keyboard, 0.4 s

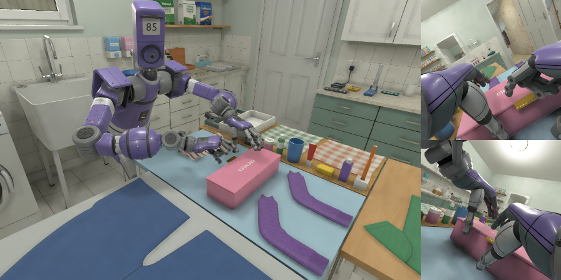R 77 463 799, 69 72 11, 72 -67 -16, 48, tips 15 4 127, 15 90 126, 6 43 74, -10 40 66. L 147 442 814, 22 88 -42, -62 46 64, 96, tips 15 12 123, 21 -106 124, 4 -106 125, -12 -107 122. Base. Camera 542, 1 45 89, 100 -3 0

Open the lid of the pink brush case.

R> d6 f7 s3 x13 thumb 0 7 -10 index 1 -12 -14 L> d2 f4 s7 k1
